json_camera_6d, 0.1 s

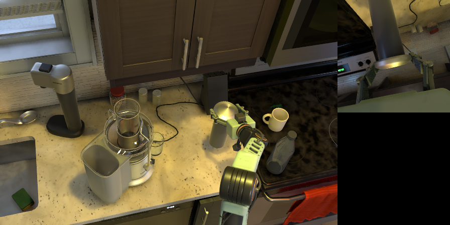R 235 -9 1595, -26 -44 86, -96 18 -20, 102. Base. Camera 1553, 5 -60 -80
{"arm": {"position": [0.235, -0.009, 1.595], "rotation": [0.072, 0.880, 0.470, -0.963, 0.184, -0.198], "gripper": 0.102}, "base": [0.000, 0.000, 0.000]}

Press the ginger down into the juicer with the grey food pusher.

{"arm": {"position": [0.178, -0.003, 1.564], "rotation": [0.115, 0.869, 0.482, -0.923, 0.273, -0.272], "gripper": 0.096}, "base": [0.000, 0.000, 0.000]}
